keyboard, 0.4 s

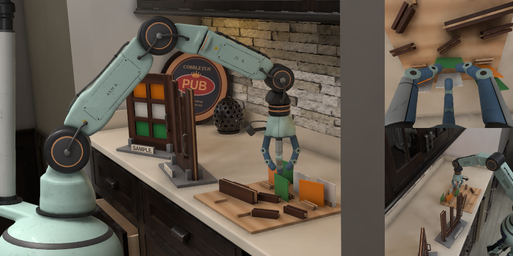R 219 510 1730, -1 100 0, 19 0 98, 31, tips 0 -23 147, 20 12 147, -20 11 147. Base. Camera 615, -1 22 98, 100 5 0

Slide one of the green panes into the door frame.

> a2 f27 w1 x1
